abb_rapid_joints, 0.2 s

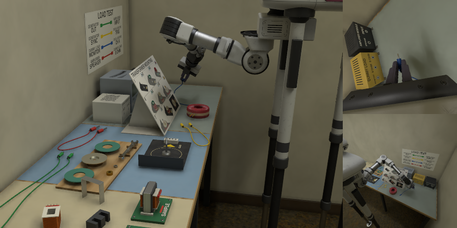R joints 1 108 108 113 -63 -52 -26, 591 -470 118, 36 -46 -81, -89 10 -45, 10. Torso joints 671. Base. Camera 307 1622 640, 16 -93 -33, -99 -17 1
MoveAbsJ [1.0,108.4,108.0,112.8,-62.9,-51.9,-26.4], vmax, fine, tool0;
g_MoveTo 10.3;
Set_torso [671.1];
Set_base [0.0,0.0,0.0];

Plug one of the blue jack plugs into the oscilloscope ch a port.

MoveAbsJ [3.5,108.3,108.9,111.5,-60.0,-59.0,-36.6], vmax, fine, tool0;
g_MoveTo 0.0;
